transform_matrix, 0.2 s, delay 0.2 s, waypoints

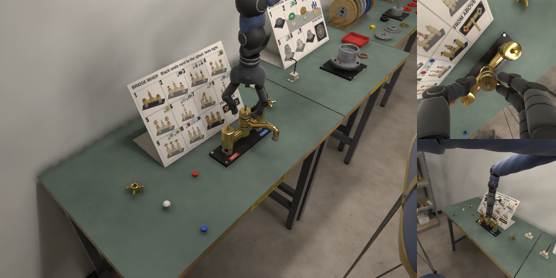R 619 -322 153, 0 1 -100, -93 -37 -1, 42, tips 0 -33 176, 15 32 178, -15 32 178. Camera 313 507 844, 34 -64 -69, -88 -47 0
matrix: 0.375 -0.927 0.003 0.619 -0.927 -0.375 0.007 -0.322 -0.006 -0.006 -1.000 0.153; gripper: 0.042; thumb: 0.000 -0.033 0.176; index: 0.015 0.032 0.178; middle: -0.015 0.032 0.178

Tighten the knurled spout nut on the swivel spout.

matrix: 0.914 -0.405 -0.001 0.616 -0.405 -0.914 0.004 -0.322 -0.002 -0.004 -1.000 0.153; thumb: 0.000 -0.031 0.176; middle: -0.015 0.031 0.178
